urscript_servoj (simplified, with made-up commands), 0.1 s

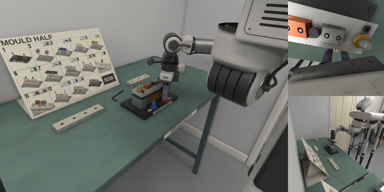R joints 95 88 -89 139 -90 91 17, 527 -132 42, 0 1 -100, 46 -89 0, 24. Torso joints 665. Base. Camera 138 403 418, 60 -62 -51, -70 -71 4
servoj([1.6524, 1.5440, -1.5579, 2.4339, -1.5780, 1.5923, 0.2989])
rq_move(199)
set_torso([0.665])
set_base([0.000, 0.000, 0.0000])

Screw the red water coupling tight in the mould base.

servoj([1.6525, 1.5436, -1.5585, 2.4344, -1.5788, 1.5921, 0.3079])
rq_move(254)
set_base([0.000, 0.000, 0.0001])
